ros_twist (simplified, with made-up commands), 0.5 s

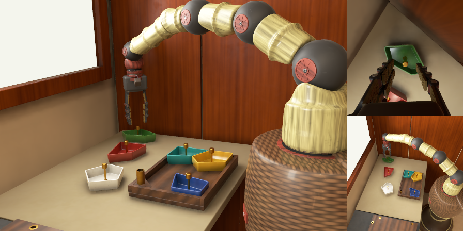R 565 -632 98, 0 0 -100, -95 -32 0, 54. Base. Camera 333 893 517, 5 -96 -26, -100 -5 -3

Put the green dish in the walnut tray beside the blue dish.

twist: {linear: {x: 0.002, y: -0.002, z: -0.043}, angular: {x: 0.00, y: -0.01, z: 0.00}}
gripper: {position: 0.014}
cmd_vel: {linear: {x: 0.000, y: 0.000}, angular: {z: 0.000}}
